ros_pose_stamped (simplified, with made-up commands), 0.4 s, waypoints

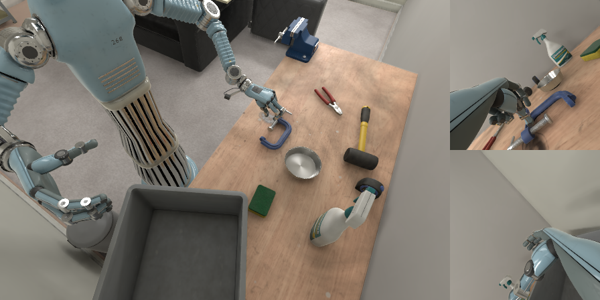R 538 -255 492, 36 93 -10, 93 -36 4, 108, tips 16 23 126, 25 155 127, 7 155 127, -11 156 122, -28 156 103. L 544 397 82, 36 10 -93, -92 -10 -37, 30, tips 16 -66 126, 26 -112 127, 7 -113 127, -9 -63 71, -20 -60 62. Camera 840 -212 867, -35 37 -86, 73 69 -1
right_pose: {position: {x: 0.5380, y: -0.2546, z: 0.4923}, orientation: {x: -0.603, y: -0.431, z: -0.561, w: 0.367}}
right_gripper: {position: 0.1080}
right_thumb: {thumb_x: 0.0161, thumb_y: 0.0228, thumb_z: 0.1263}
right_index: {index_x: 0.0249, index_y: 0.1553, index_z: 0.1273}
right_middle: {middle_x: 0.0065, middle_y: 0.1551, middle_z: 0.1273}
right_ring: {ring_x: -0.0114, ring_y: 0.1558, ring_z: 0.1225}
right_little: {little_x: -0.0280, little_y: 0.1559, little_z: 0.1030}
left_pose: {position: {x: 0.5438, y: 0.3970, z: 0.0816}, orientation: {x: -0.735, y: 0.650, z: -0.104, w: 0.160}}
left_gripper: {position: 0.0295}
left_thumb: {thumb_x: 0.0163, thumb_y: -0.0664, thumb_z: 0.1265}
left_index: {index_x: 0.0255, index_y: -0.1123, index_z: 0.1272}
left_middle: {middle_x: 0.0068, middle_y: -0.1126, middle_z: 0.1270}
left_ring: {ring_x: -0.0090, ring_y: -0.0626, ring_z: 0.0712}
left_little: {little_x: -0.0204, little_y: -0.0605, little_z: 0.0620}

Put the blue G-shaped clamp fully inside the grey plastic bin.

right_pose: {position: {x: 0.5379, y: -0.2545, z: 0.4923}, orientation: {x: -0.603, y: -0.432, z: -0.561, w: 0.367}}
left_pose: {position: {x: 0.5655, y: 0.4050, z: 0.0322}, orientation: {x: -0.748, y: 0.664, z: 0.000, w: 0.002}}
left_gripper: {position: 0.0302}
left_thumb: {thumb_x: 0.0163, thumb_y: -0.0658, thumb_z: 0.1257}
left_index: {index_x: 0.0255, index_y: -0.1119, index_z: 0.1271}
left_middle: {middle_x: 0.0069, middle_y: -0.1121, middle_z: 0.1268}
left_ring: {ring_x: -0.0101, ring_y: -0.0636, ring_z: 0.0713}
left_little: {little_x: -0.0205, little_y: -0.0605, little_z: 0.0631}
